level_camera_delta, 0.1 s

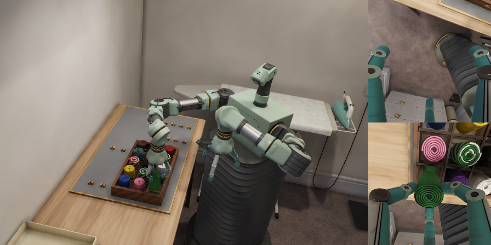R -21 1059 1182, 0 100 0, 56 0 83, 48, tips 0 -33 146, 28 16 146, -27 16 146. L 227 888 1071, 0 100 0, -60 0 80, 142, tips 0 82 147, 71 -41 147, -71 -41 147. Base. Camera 2014, 6 54 84, 99 -10 0

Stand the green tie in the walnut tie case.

R500509501500500500485t500510497i490491496m509492496 L500500500500500500500 B500500500
